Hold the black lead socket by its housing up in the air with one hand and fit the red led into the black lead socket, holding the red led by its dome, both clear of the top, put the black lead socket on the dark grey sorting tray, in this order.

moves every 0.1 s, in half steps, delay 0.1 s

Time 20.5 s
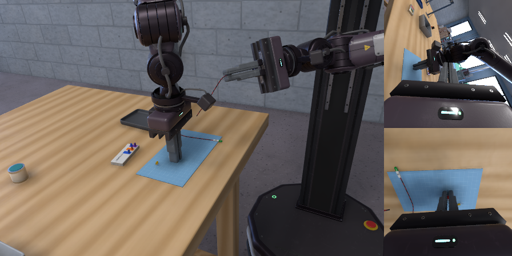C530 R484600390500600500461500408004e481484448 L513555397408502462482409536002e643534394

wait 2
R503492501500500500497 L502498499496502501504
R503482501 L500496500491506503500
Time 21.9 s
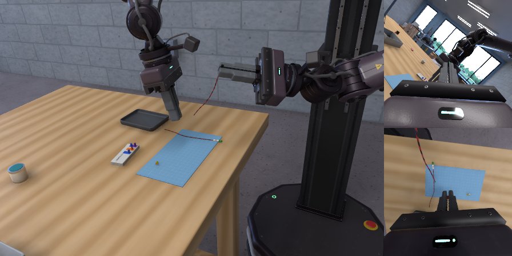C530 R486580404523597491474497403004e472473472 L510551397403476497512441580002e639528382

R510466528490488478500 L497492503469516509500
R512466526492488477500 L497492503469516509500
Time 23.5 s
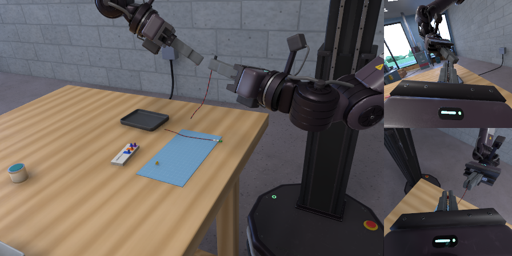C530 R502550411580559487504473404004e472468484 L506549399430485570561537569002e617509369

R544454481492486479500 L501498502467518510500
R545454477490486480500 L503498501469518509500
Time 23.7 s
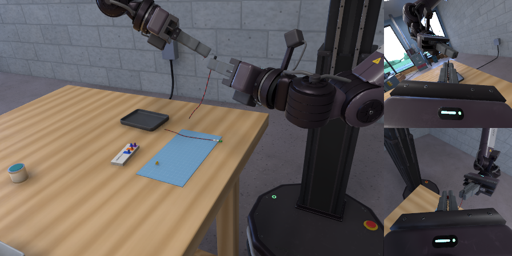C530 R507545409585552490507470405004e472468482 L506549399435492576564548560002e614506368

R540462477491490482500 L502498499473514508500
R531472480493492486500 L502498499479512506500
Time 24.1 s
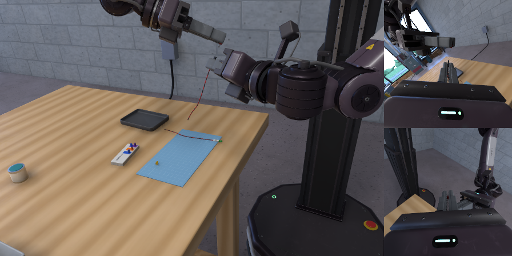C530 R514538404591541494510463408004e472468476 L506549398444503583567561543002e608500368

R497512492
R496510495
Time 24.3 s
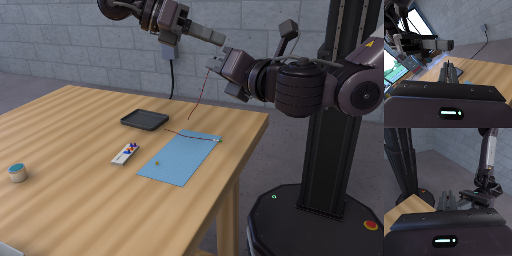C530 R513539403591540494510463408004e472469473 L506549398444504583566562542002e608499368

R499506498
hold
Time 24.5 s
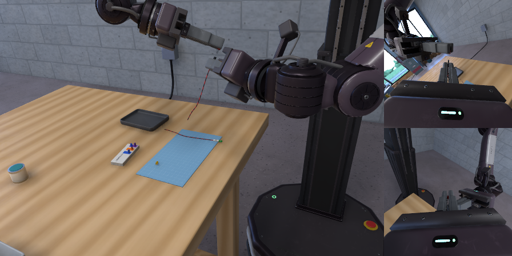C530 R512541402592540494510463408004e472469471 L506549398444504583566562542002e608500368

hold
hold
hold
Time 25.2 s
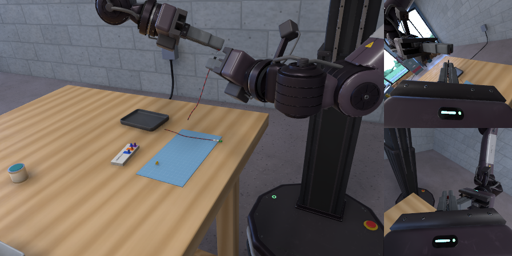C530 R512541402591540494510463408004e472469471 L506549398444504583566562542002e608499368

hold
R503500501498502501500
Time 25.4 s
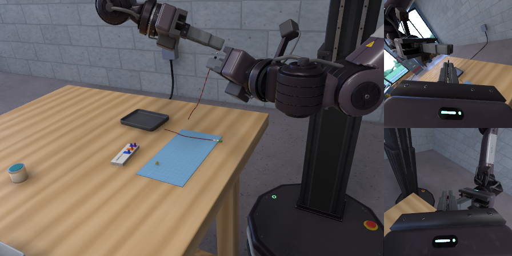C530 R512541402591540494510463408004e472469471 L506549398444504583566562542002e608499368

R504502499499504503500
R504502499499504503500
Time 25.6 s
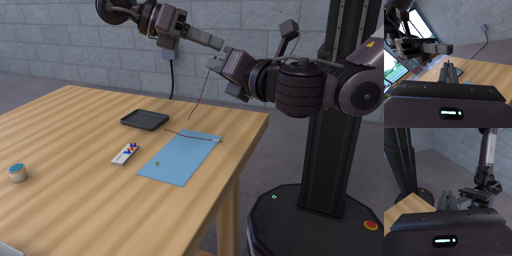C530 R512541402591540493510462408004e472470471 L506549398444504583566562542002e608499368

R504502499496504501500
R501502497
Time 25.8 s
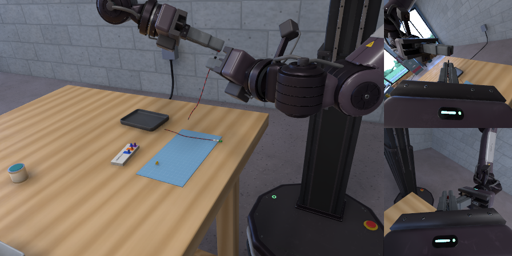C530 R512541401591541491509462408004e472470473 L506549398444504583566562542002e608499368

hold
R502502499
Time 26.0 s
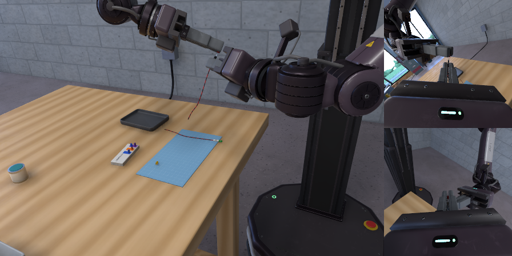C530 R512542401591541490508461408004e472470473 L506549398444504583566562542002e608499368

R502502499
R503502501
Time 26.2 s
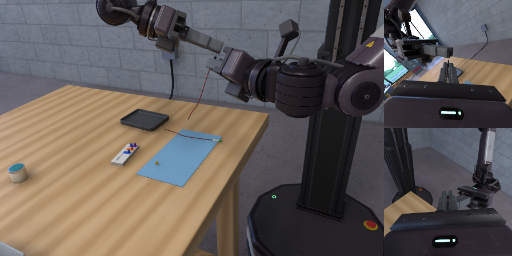C530 R512542401591541490508461408004e472471473 L506549398444504583566562542002e608499368

R503500501
R503500501
L503496503
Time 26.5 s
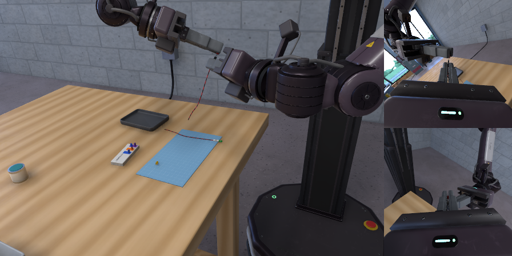C530 R512542401591541490508461408004e472471473 L506549398444504583566562542002e608499368

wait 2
R503500501
R502502499
R502502499
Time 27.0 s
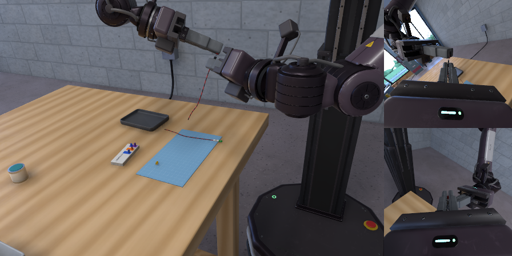C530 R512542401591541490508461408004e472471473 L506549398444504583566562542002e608499368

R502502499501502502500
R500504500
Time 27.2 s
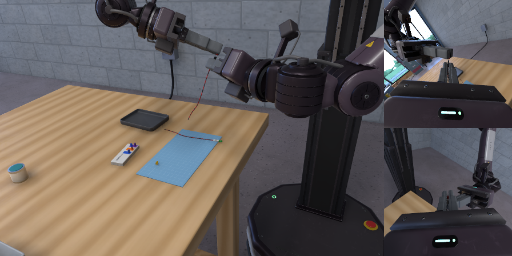C530 R511543401591541490508461408004e472471472 L506549398444504583566562542002e608499368

R500504500
R499504498
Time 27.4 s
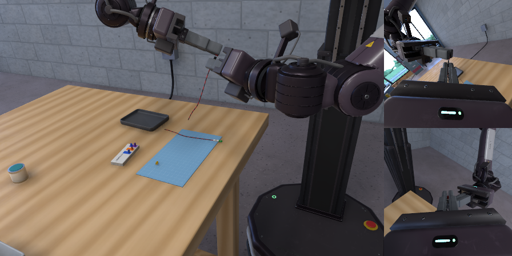C530 R511543400590541490507461408004e472471472 L506549398444504583566562542002e608499368

R501504497
R501504497
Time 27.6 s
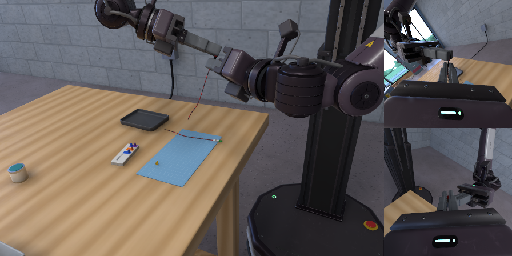C530 R511544400591541490507461408004e472471472 L506549398444504583566562542002e608499368

R500504500
R500504500
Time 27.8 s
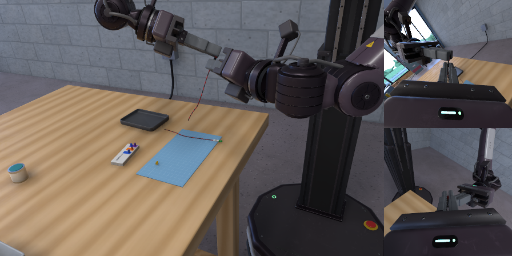C530 R511544400591541490507461408004e472471471 L506549398444504582566562542002e608499368

hold
R500502500
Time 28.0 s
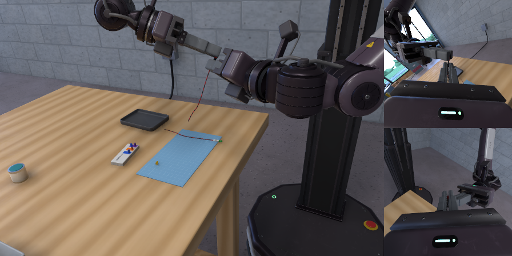C530 R511544400591541490507461408004e472471471 L506550398443505582567562542002e608499368

R503500501
R503496503
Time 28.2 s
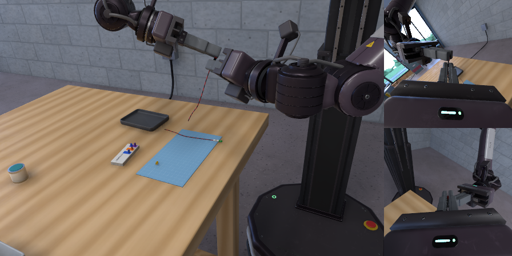C530 R511544400591541490507461408004e472471471 L506550398444505582567562542002e608499368

R506494504
hold
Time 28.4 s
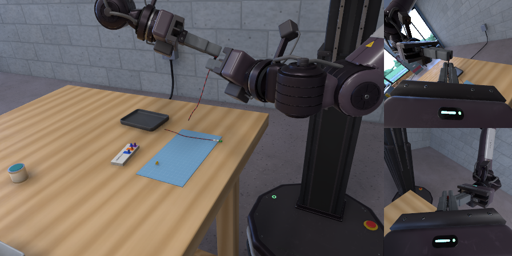C530 R511544400590541490507461408004e472471472 L506549398444504583566562542002e608499368

R505496502
hold
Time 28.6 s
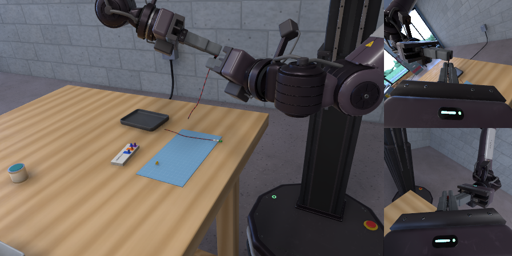C530 R511543400590542490507461408004e472471472 L506549399444504583566562542002e608499368

hold
hold
L504498500500500500512
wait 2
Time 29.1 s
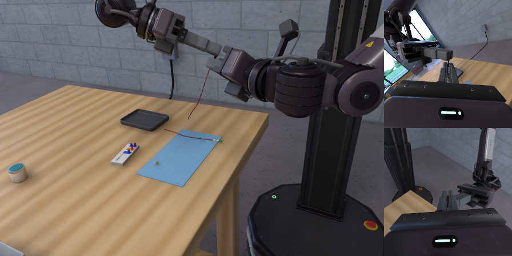C530 R511543400590542490507461408004e472471473 L506549399444504583566562542002e608499368

hold
hold
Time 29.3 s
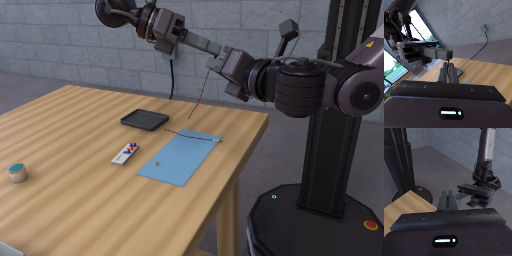C530 R511543400590542490507461408004e472471473 L506549398444504583566562542011e608499368

hold
L504498500
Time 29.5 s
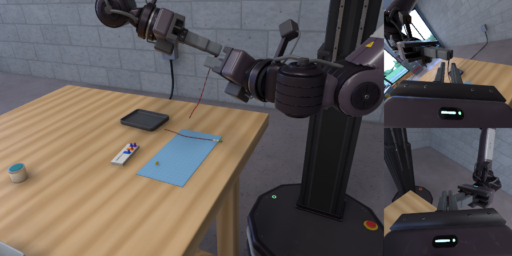C530 R511543400590542490507461408004e472471473 L506549398444504583566562542014e608500368

L508498497
L513498489
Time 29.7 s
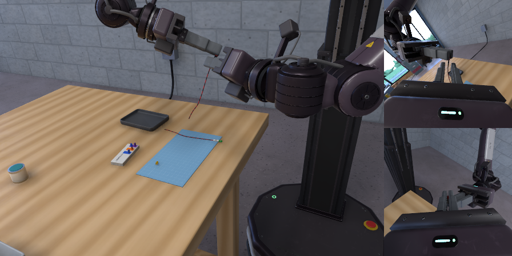C530 R511543400590542490507461408004e472471473 L506549398444504583566562542014e608500368

L520496478
L525496469
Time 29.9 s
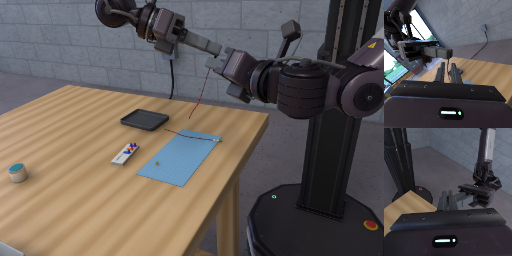C530 R511543400590542490507461408004e472471473 L507549397444504583566562542014e609500367

L534496466
R501500502501502502500 L544494464
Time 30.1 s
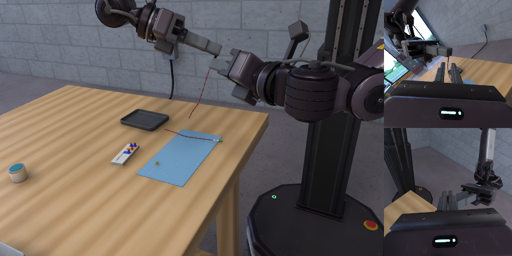C530 R511543400590542490507461408004e472471473 L509549393444504583566562542014e611500366

R496504508502504506500 L555490465
R488510515507508512500 L561490464
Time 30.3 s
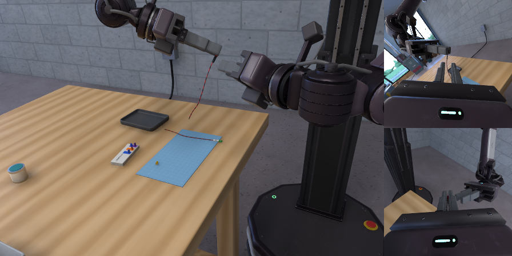C530 R511543400590542489507462408004e472471473 L514549389444504583566562542014e614499364

R477518524510512520500 L561488464
R470522528512514527500 L553490472
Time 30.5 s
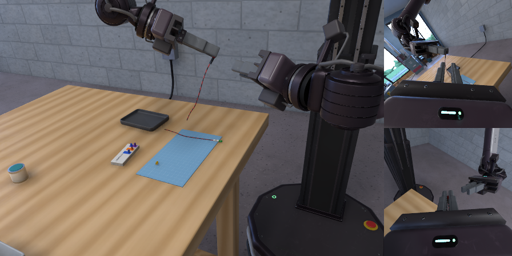C530 R509545402588546488506464407004e472471476 L520548385444504583566562542014e619497360

R467526531514516531500 L536492482
R465528532516516530500 L521496492
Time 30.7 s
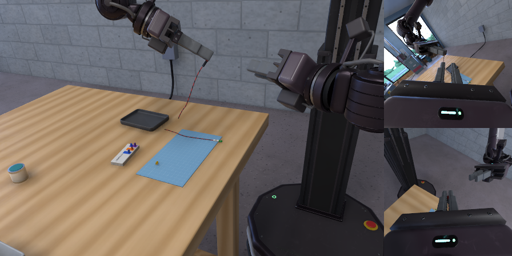C530 R506547405582555486504469405004e472470481 L526547381444504583566562542014e623495358

R463528533516516530500
R463528533514518531500 L503498501
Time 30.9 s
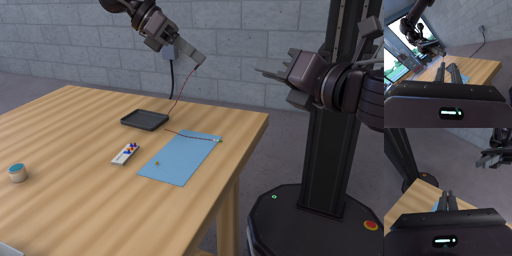C530 R501551409574565484501475403004e472469486 L528547380444504583566562542014e625495357

R463530533514518531500
R463530533516516530500
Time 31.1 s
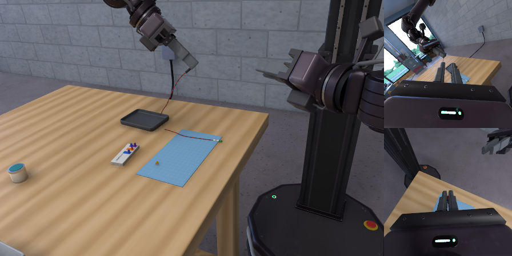C530 R497554412564575483497480402004e473468490 L528547380444504583566562542014e625495357

R464530535516516530500
R462532535516516530500 L504498500
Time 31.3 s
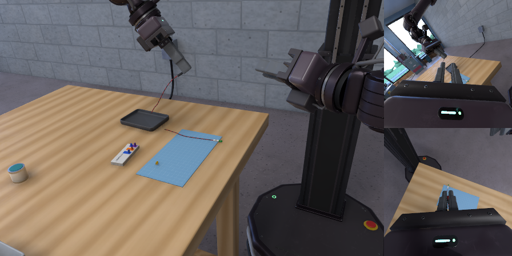C530 R492558416554582484493485401004e473468494 L528547380444504583566562542014e625495357

R462532535516516530500
R462532535514518531500
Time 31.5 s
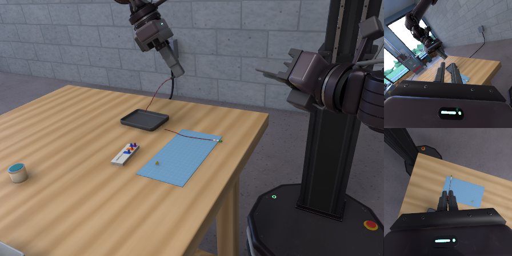C530 R488561420543589486488490401004e474468496 L528547380444504583566562542014e625495357

R462532535514518531500
R462532535516516530500e499496498
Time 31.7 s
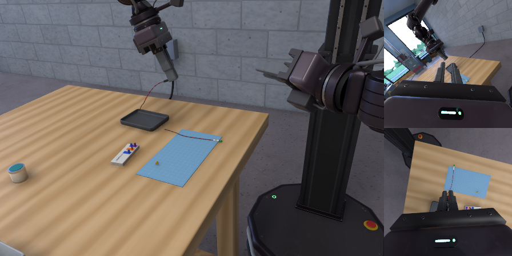C530 R483565423532594488482494402004e474468498 L528547380444504583566562542014e625495357

R462534535516516530500e497494491
R463536533513516529500e498502488
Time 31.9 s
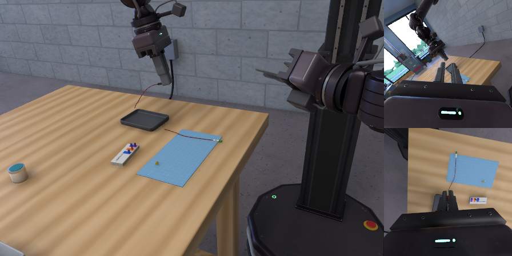C530 R479569427520598492476497403004e475468499 L528547380444504583566562542014e625495357

R468540529511512524500
R474548522508508516500
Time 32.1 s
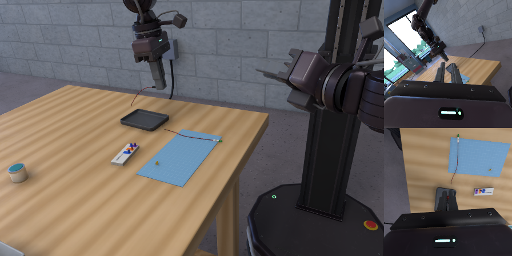C530 R474573431508600496470499404004e474468498 L528547380444504583566562542014e625495357

R480556514
R485558510
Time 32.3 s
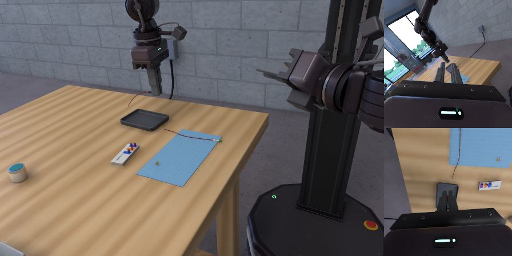C530 R471579433502600500467500405004e474469496 L528547380444504583566562542014e625495358

R488558507499500503500
R491550505
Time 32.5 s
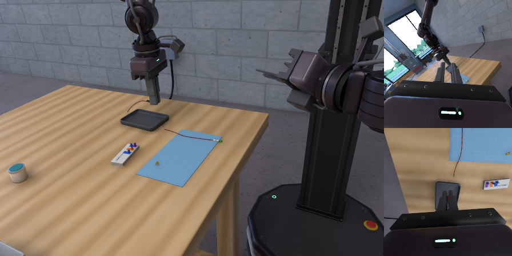C530 R469586435502600500467501406004e473471494 L528547380444504583566562542014e625495357

R493534505
R497518503
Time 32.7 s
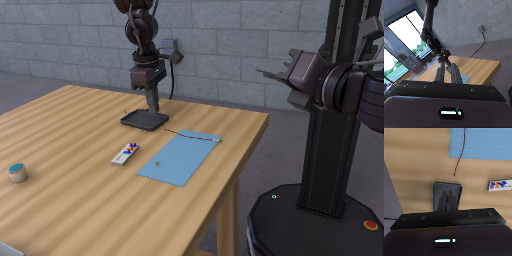C530 R467592435501600500467500406004e473473491 L528547380444504583567562542014e625495357

R501506502
hold
